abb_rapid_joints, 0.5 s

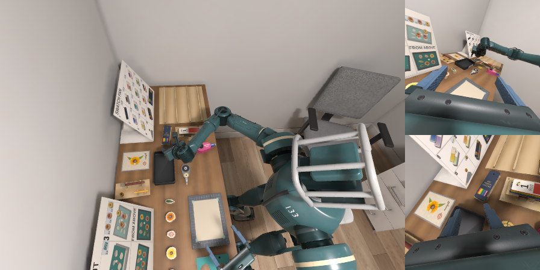R joints 75 50 -77 101 -146 103 100, 552 -365 92, 41 -61 -68, -84 -54 -2, 51. L joints 0 14 10 142 -98 73 -25, 361 104 186, 46 -89 -7, -88 -46 9, 110. Torso joints 297. Base. Camera 501 166 1004, -13 -54 -83, -99 13 7
T_ROB_R: MoveAbsJ [75.2,50.2,-77.4,101.1,-145.6,103.4,100.3], vmax, fine, tool0;
T_ROB_R: g_MoveTo 50.7;
T_ROB_L: MoveAbsJ [0.2,14.5,10.3,142.4,-98.4,72.6,-25.5], vmax, fine, tool0;
T_ROB_L: g_MoveTo 110.0;
Set_torso [296.8];
Set_base [0.0,0.0,0.0];

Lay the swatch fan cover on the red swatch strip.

T_ROB_R: MoveAbsJ [82.3,43.1,-88.1,66.6,-136.4,105.0,114.5], vmax, fine, tool0;
T_ROB_L: MoveAbsJ [0.1,14.5,10.3,142.4,-98.3,72.6,-25.6], vmax, fine, tool0;
Set_base [-0.1,-0.1,0.0];
